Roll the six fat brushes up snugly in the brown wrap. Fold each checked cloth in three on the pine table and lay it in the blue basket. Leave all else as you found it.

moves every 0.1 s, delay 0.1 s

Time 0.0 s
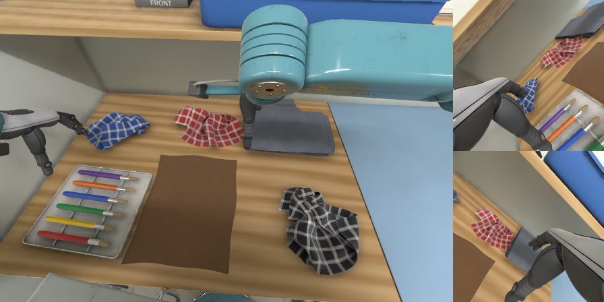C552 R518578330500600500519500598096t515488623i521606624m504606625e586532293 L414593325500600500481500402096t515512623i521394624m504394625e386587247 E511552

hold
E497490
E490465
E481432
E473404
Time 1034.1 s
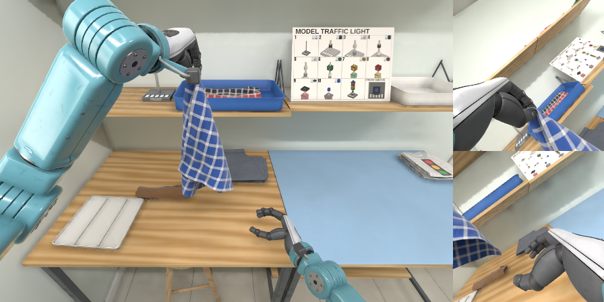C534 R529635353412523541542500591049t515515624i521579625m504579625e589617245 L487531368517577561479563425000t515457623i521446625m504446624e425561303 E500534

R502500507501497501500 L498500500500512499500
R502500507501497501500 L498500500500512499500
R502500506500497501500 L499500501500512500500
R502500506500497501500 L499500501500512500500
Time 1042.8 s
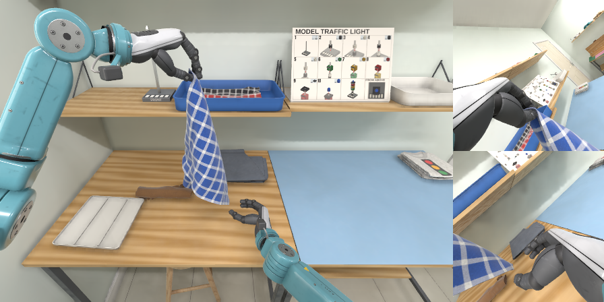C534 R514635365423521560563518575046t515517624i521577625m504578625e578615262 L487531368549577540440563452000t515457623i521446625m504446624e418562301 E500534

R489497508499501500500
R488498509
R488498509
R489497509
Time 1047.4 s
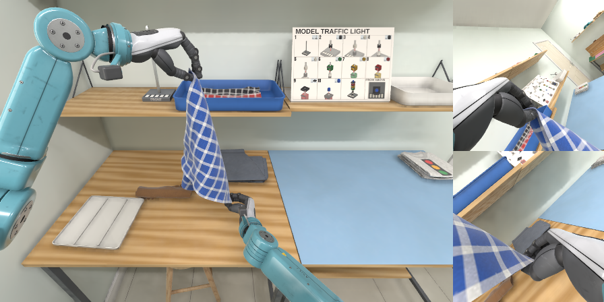C534 R505633372423522560564519574001t517542622i521556623m504560624e569613267 L487531368549577540440563452000t515457623i521446625m504446624e418561301 E500534

hold
Ri500497499
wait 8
R503500500501499500500 L499501499500499500500
R506499500501498499500 L497502499500497500500
R510498499501496497500 L494504498499495501500
R513496499501495496500 L493506497499493501500
R517496499501494496500 L491508497499492500500
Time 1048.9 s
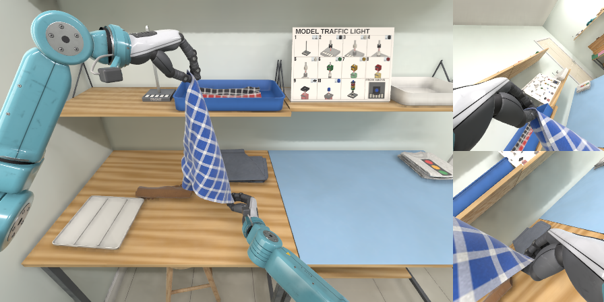C534 R509632372421524557561516578001t517542622i521556623m504560624e575612268 L485532367546578542443562447000t515457623i521446625m504446624e416563299 E500534

R519495499502492496500 L490509497500491500500
R520496499502492495500 L489508496500490501500
R519495499501493494500 L489509496499490501500
R517495499501493494500e529483508 L488510496499490501500
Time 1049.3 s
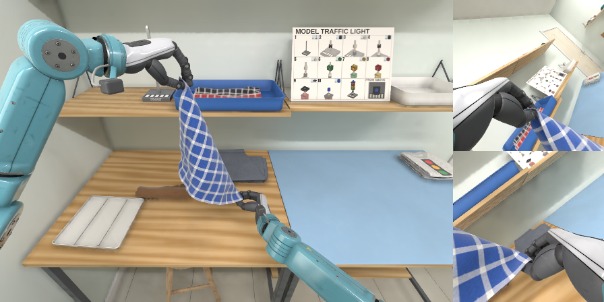C534 R516630371418528550554511583001t517542622i521556623m504560624e587607270 L481536366540578547449562440000t515457623i521446625m504446624e412566296 E500534

R517494499502494494500e527483508 L488512496499491500500
R517494499502494493500e525483507 L488513495499491500500
R516494499502494492500 L486515495499490501500
R516493500502495493500 L485516495499490501500
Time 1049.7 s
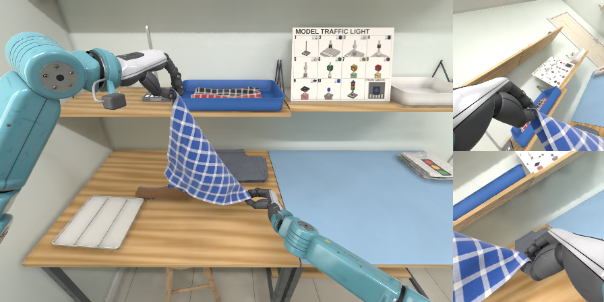C534 R523628370417535543547503588001t517542622i521556623m504560624e598600273 L475541364532579551458561433000t515457623i521446625m504446624e408570293 E500534

R514494499501495493500 L486517495499491501500
R509496499 L491511497499495500500
L497504499
hold
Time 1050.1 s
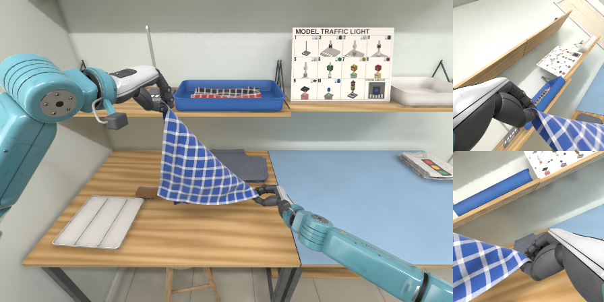C534 R528626370417541539542499591001t517542622i521556623m504560624e603596275 L470547363527580554465560428000t515457623i521446625m504446624e406573290 E500534

hold
hold
hold
hold
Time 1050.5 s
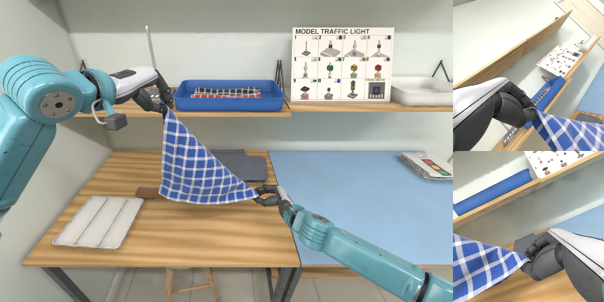C534 R528626370417541539542499591001t517542622i521556623m504560624e603596275 L470547363527580553465560428000t515457623i521446625m504446624e406573290 E500534

R499499500
hold
hold
hold
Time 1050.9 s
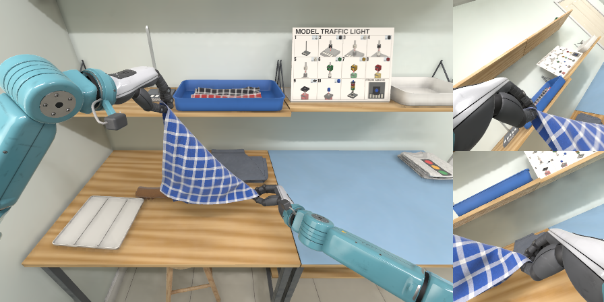C534 R528626370417541539542499591001t517542622i521556623m504560624e603596275 L470547363527580553465560428000t515457623i521446625m504446624e406573290 E500534

hold
hold
hold
hold
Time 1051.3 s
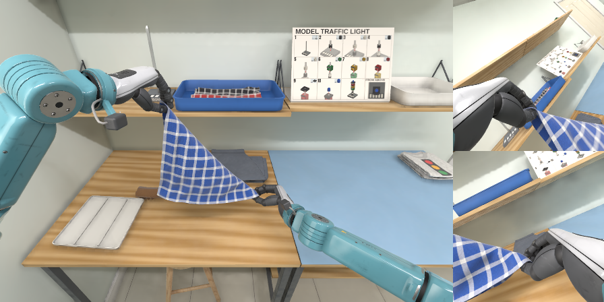C534 R528626370417541539542499591001t517542622i521556623m504560624e603596275 L470547363527580553465560428000t515457623i521446625m504446624e406573290 E500534

hold
hold
hold
hold
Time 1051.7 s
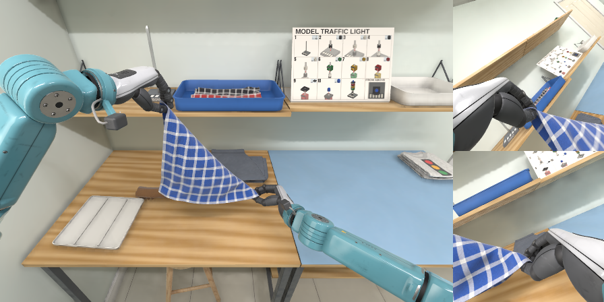C534 R528626370417541539542499591001t517542622i521556623m504560624e603596275 L470547363527580553465560428000t515457623i521446625m504446624e406573290 E500534

hold
hold
hold
hold
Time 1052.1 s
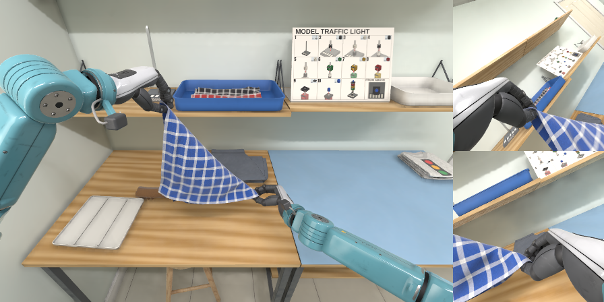C534 R528626370417541539542499591001t517542622i521556623m504560624e603596275 L470547363527580553465560428000t515457623i521446625m504446624e406573290 E500534

hold
hold
hold
hold
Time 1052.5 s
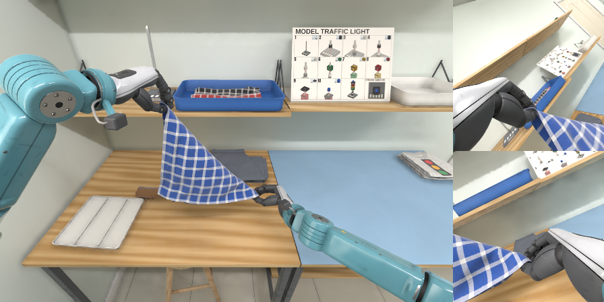C534 R528626370417541539542499591001t517542622i521556623m504560624e603596275 L470547363527580553465560428000t515457623i521446625m504446624e406573290 E500534

hold
hold
hold
hold
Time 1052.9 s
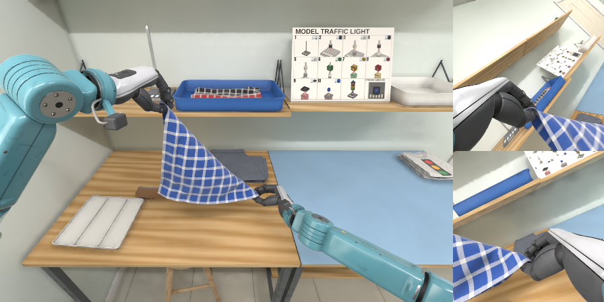C534 R528626370417541539542499591001t517542622i521556623m504560624e603596275 L470547363527580553465560428000t515457623i521446625m504446624e406573290 E500534

hold
hold
R506497500501498496500 L494508497500496500500
R511494500502496493500 L487516495499492501500e490507490
R512493499502496492500 L484519494499490501500
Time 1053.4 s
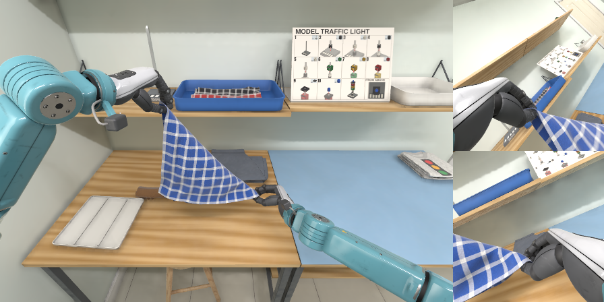C534 R530625370418544537540495592001t517542622i521556623m504560624e606593276 L468550362523581554469559426000t515457623i521446625m504446624e404575288 E500534

R511492499502496492500 L485520495498491501500
R510492500502496492500 L487520495498492500500
R509492499502496492500 L487521495498492500500
R508492499503496492500 L488521495498492501500
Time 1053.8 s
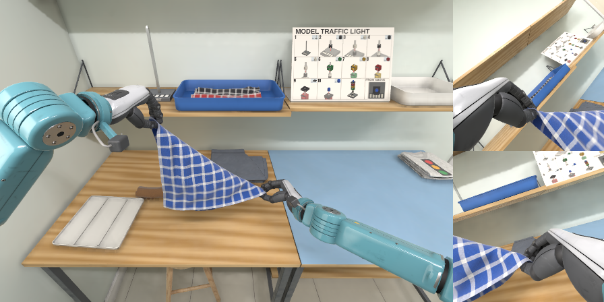C534 R534622369422552535534489593001t517542622i521556623m504560624e611586277 L462557360517582555477557421000t515457623i521446625m504446624e401579283 E500534

R508492499503496492500 L488522495498493501500
R507492499502496492500 L489522496498493501500
R508492500502496492500 L489522496498493500500
R507492500502496492500 L489523496498494500500
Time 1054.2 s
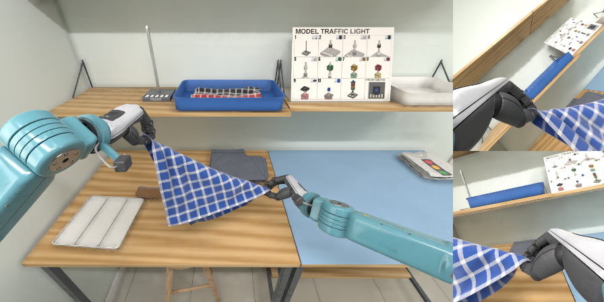C534 R538619369427560532526481595001t517542622i521556623m504560624e615579279 L456568358510584554486555417000t515457623i521446625m504446624e399584278 E500534

R507492499502496492500 L489523495498494501500
R506491499503497492500 L490522495499494501500
R505491499503497492500 L491523496499494500500
R504491499502497491500e505482504 L491523496498494500500
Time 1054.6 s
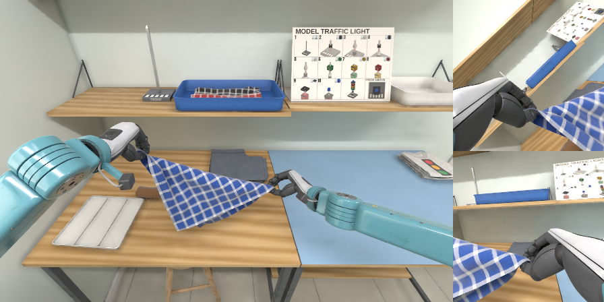C534 R541616369432567531520475595001t517542622i521556623m504560624e618573280 L452577356505585553492553416000t515457623i521446625m504446624e397588272 E500534

R503491499503497491500e504482505 L492523496498494500500
R502491499503498492500 L493524496498495500500
R502491498503498492500 L493525496498495501500
R502491499502498491500 L493524497499495501500
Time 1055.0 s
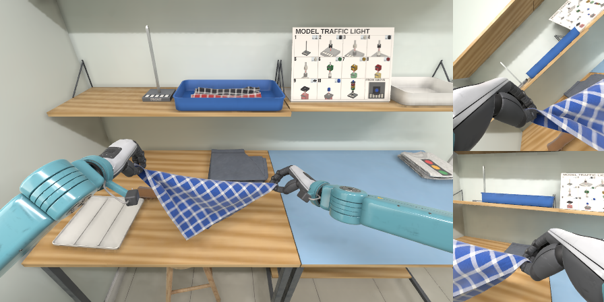C534 R542612368441574532512468594001t516542622i521556623m504560624e619566281 L448588354500586550500550414000t515457623i521446625m504446624e397592267 E500534

R501491499502498491500 L494524497499496500500
R501491499503498492500 L495525497498496500500e499506488
R501491498503498492500 L494525496498496500500e499505489
R501491499503498492500 L495522497499496500500e500506490
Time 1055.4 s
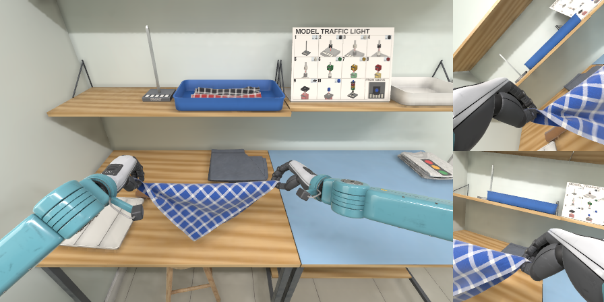C534 R543608368450580534505464593001t516542622i521556623m504560624e620562283 L446599352497587549505549413000t515457623i521446625m504446624e397596262 E500534

R501493499502498493500 L495519497499496500500
R501495499501498495500 L497514498499497500500
R501497500501499497500 L498510498
R500498500 L499505499
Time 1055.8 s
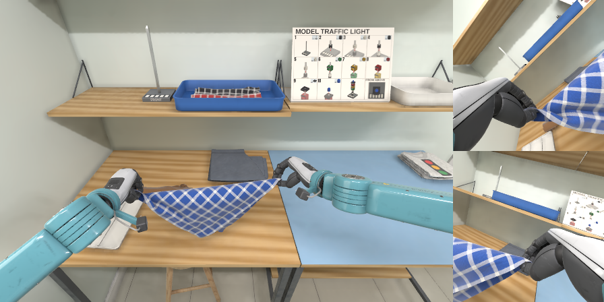C534 R544606367455583535499461592001t516542622i521556623m504560624e620559283 L444606351495588548509548413000t515457623i521446625m504447624e397598259 E500534

hold
hold
hold
hold
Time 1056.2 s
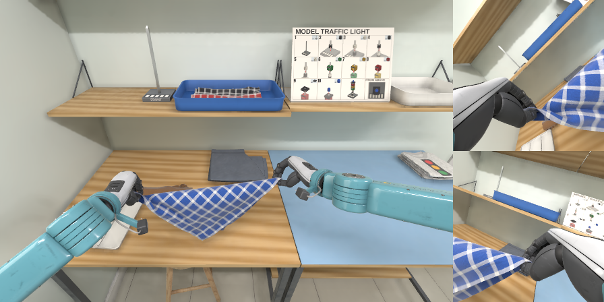C534 R544606367456583535499461592001t516542622i521556623m504560624e620558283 L444606351495588547509548413000t515457623i521446625m504447624e397598259 E500534

hold
hold
hold
hold
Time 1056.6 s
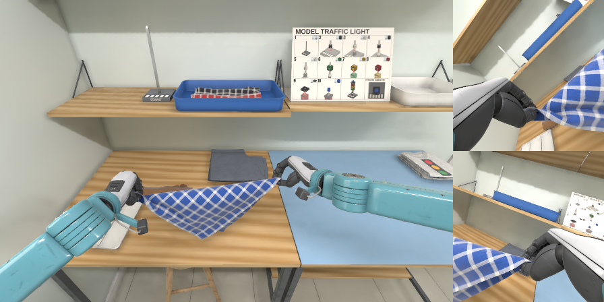C534 R544606367456583535499461592001t516542622i521556623m504560624e620558283 L444606351495588547509548413000t515457623i521446625m504447624e397598259 E500534

hold
hold
hold
R501501498 L500501498
R501502496 L500502496
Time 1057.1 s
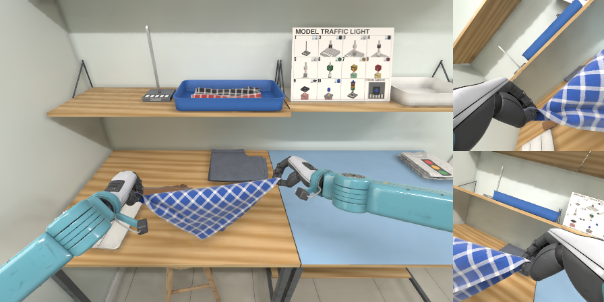C534 R544606367456583535499461592001t516542622i521556623m504560624e620559283 L444606351495588547509548413000t515457623i521446625m504447624e397598258 E500534

R500504492 L500504492
R499506489 L500506489
R500507486 L500507487500499500500
R500508485500500499500 L500508485
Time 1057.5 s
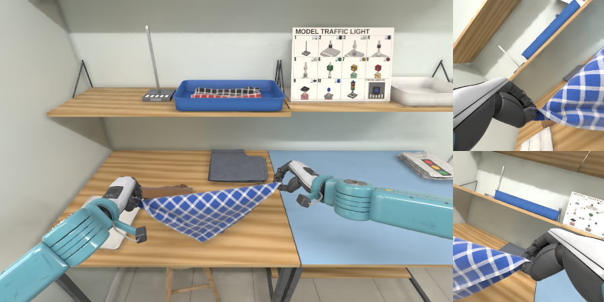C534 R544609362456583535499461592001t516542622i521556623m504560624e622561281 L444609346495588548510548413000t515457623i521446625m504447624e396599255 E500534

R501509485 L500508484
R500508485 L500509485
R500508484 L500508485
R500508484e504502494 L500508485
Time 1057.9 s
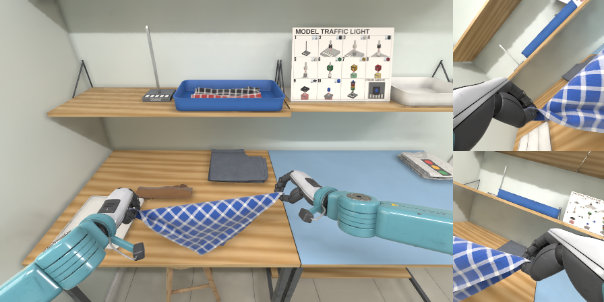C534 R544613355457583535499461592001t516542622i521556623m504560624e624563277 L444612339495588548510548413000t515457623i521446625m504447624e395600249 E500534

R500508484 L500508485
R500508484 L500508485
R500509484 L500508484
R501508485 L500508484
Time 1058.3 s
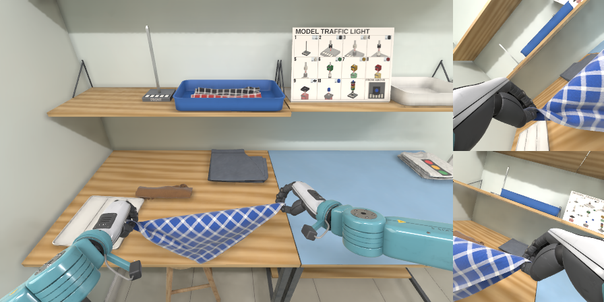C534 R544616349457583535499461592001t516542622i521556623m504560624e625565274 L444615333495588548510548413000t515457623i521446625m504447624e393600243 E500534

R500508485 L500509485e495497488
R500509485 L499509486
R500510487 L500510488
R500511489 L500512490
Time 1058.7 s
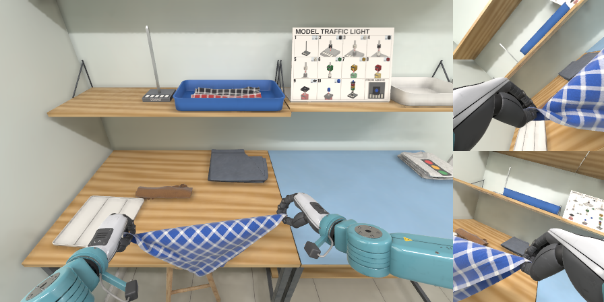C534 R544619343457583535499461592001t516542622i521556623m504560624e627567271 L444619328495588548510548413000t515457623i521446625m504447624e392599237 E500534

R500513492 L500514493
R500515495 L500515495
R500516497 L500515497
R500517498 L500516498
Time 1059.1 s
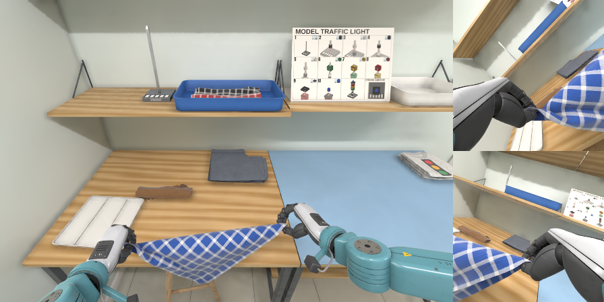C534 R544625340456583535499461592001t516542622i521556623m504560624e626571269 L444626325495588547510548413000t515457623i521446625m504447624e392600233 E500534

R500516499 L500516499
R500514499e497505502 L500514499
R500511500 L500510500
R500507500 L500507500
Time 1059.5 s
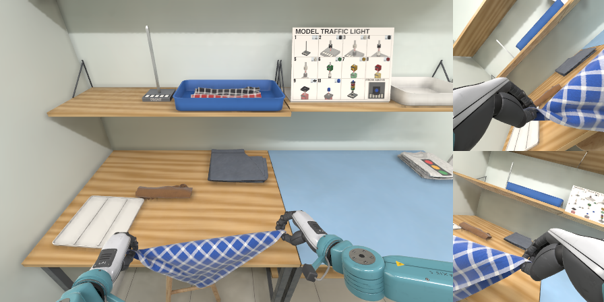C534 R544631340456583535499461592001t516542622i521556623m504560624e625574270 L444631325495588547510548413000t515457623i521446625m504447624e393601231 E500534

hold
L500501500
hold
hold
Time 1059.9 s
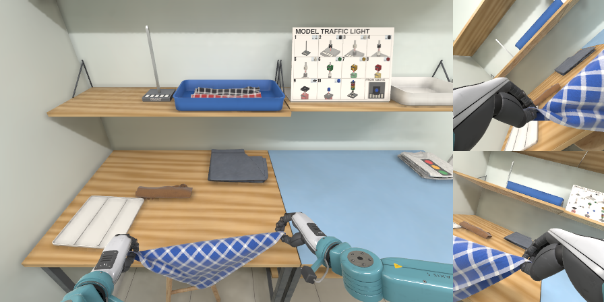C534 R544632340456583535499461592001t516542622i521556623m504560624e625574270 L444632325495588547510548413000t515457623i521446625m504447624e394601231 E500534

hold
hold
hold
hold
hold
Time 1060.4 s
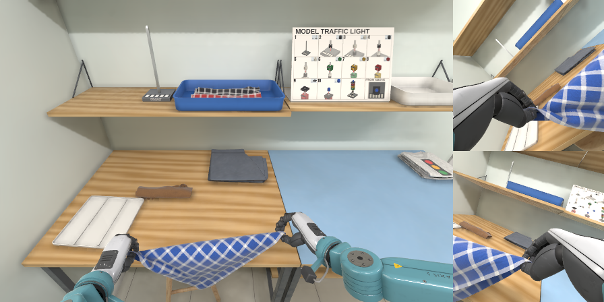C534 R544632340456583535499461592001t516542622i521556623m504560624e625574270 L444632325495588547510548413000t515457623i521446625m504447624e394601231 E500534

R500501503 L500500502
R500501506 L500501504
R499501509 L500502507
R499502512 L500502510
R499503515 L500503513e502501510
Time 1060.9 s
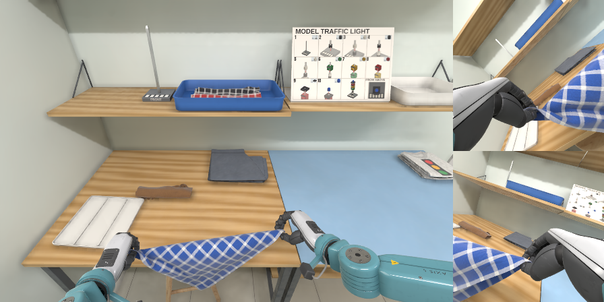C534 R544633344456583535499461592001t516542622i521556623m504560624e623575271 L444633328495588547510548413000t515457623i521446625m504447624e395602233 E500534

R499503517 L500504514
R499503518 L500504514
R499503517 L500504514
R500504517 L500505513
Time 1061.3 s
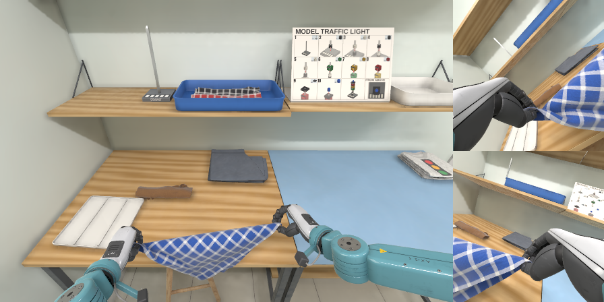C534 R543634351456583535499461592001t516542622i521556623m504560624e620576275 L444635334495588547510548413000t515457623i521446625m504447624e396603237 E500534

R499505517 L500505513
R499506516 L500507513
R499507516 L499507513
R500508516e490503509 L500508512
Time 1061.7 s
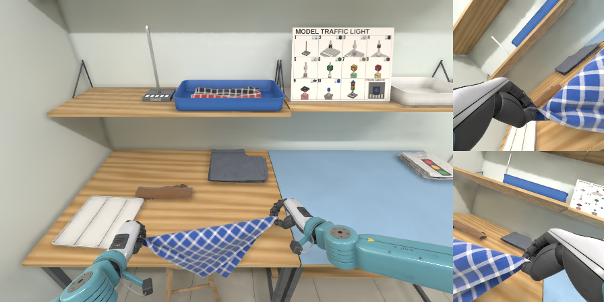C534 R543637358456583535499461592001t516542622i521556623m504560624e616578278 L444637339495588547510548413000t515457623i521446625m504447624e399605241 E500534

R499508516e490503509 L500508512
R499508516e489504508 L500509512501500500500
R500508515 L500509512
R499509515 L500509511501500500500
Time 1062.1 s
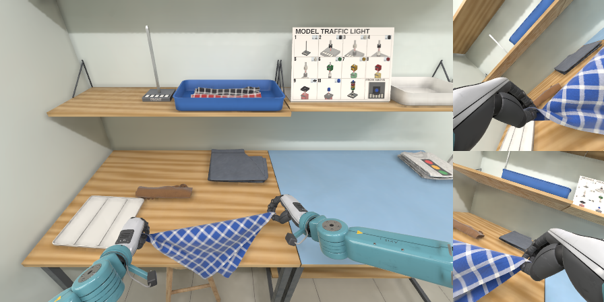C534 R543641365456583535499461592001t516542622i521556623m504560624e612579282 L444641345495588548510548413000t515457623i521446625m504447624e402607244 E500534

R499510515501501500500 L500510510501500500500
R499510514502501500500 L500511509502501500500
R499510513503500500500 L500511509503500500500
R499512513503500500500 L500511508503500500500
